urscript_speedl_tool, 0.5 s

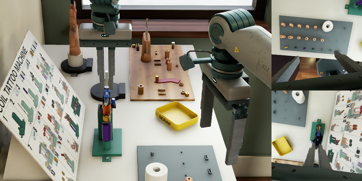R -70 596 1055, 0 100 0, -100 0 -3, 12. L 188 590 804, 0 100 0, -26 0 97, 128. Base. Camera 767, 1 50 86, 100 -1 0

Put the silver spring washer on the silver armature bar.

speedl(in_tool([0.000, 0.001, 0.013, 0.00, 0.00, 0.00]), a=5) # right
rq_move(237) # right
speedl(in_tool([0.000, 0.000, 0.000, 0.00, 0.00, 0.00]), a=5) # left
rq_move(0) # left
set_base([0.000, 0.000, 0.000])
